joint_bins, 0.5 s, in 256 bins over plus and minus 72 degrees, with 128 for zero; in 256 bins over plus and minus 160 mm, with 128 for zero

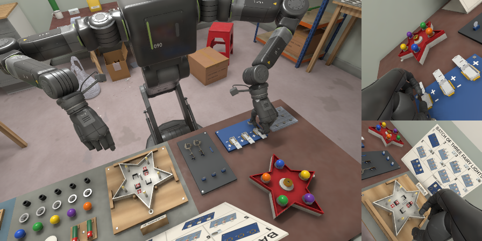R joints 78 88 -77 126 75 -54 23, 397 -329 952, 0 0 -100, 94 34 0, 17, tips 15 24 124, 15 69 125, 7 43 74, -10 40 66, -21 39 60. L joints 89 55 -116 115 34 -55 85, 468 229 812, 0 0 -100, -100 0 0, 7, tips 18 -32 106, 18 -63 107, 6 -44 67, -10 -41 60, -21 -40 54. Torso joints 281. Base. Camera 817 -205 1420, -65 20 -74, 37 93 -8

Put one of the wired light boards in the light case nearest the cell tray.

128 128 128 128 128 128 128 44 128 128 128 128 128 128 128 128 128 128 128 128 128 128 128 126 129 128 127 127 132 128 10 128 128 128 128 128 128 128 128 128 128 128 128 128 128 128 128 128 128 128
